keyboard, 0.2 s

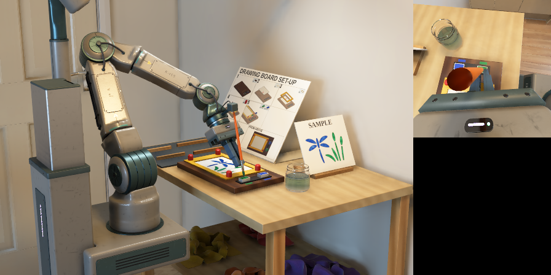R 89 553 1809, 43 81 -41, -70 1 -72, 6. Base. Camera 631, 0 25 97, 100 1 0

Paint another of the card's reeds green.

> d3 w2 x6
